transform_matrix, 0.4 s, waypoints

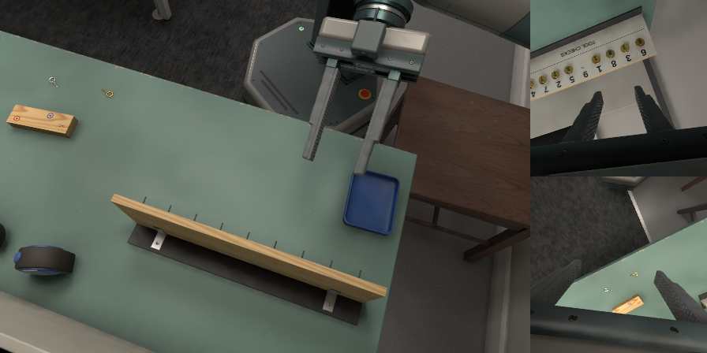R 642 49 220, 0 0 -100, 0 100 0, 128. L 534 552 204, 74 53 -40, -50 84 19, 56. Camera 724 662 620, -23 -31 -92, -82 58 1
right matrix: -1.000 0.000 0.002 0.642 0.000 1.000 -0.002 0.049 -0.002 -0.002 -1.000 0.220; gripper: 0.128
left matrix: -0.442 -0.503 0.743 0.534 -0.062 0.843 0.534 0.552 -0.895 0.190 -0.404 0.204; gripper: 0.056

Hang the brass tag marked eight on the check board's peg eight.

done
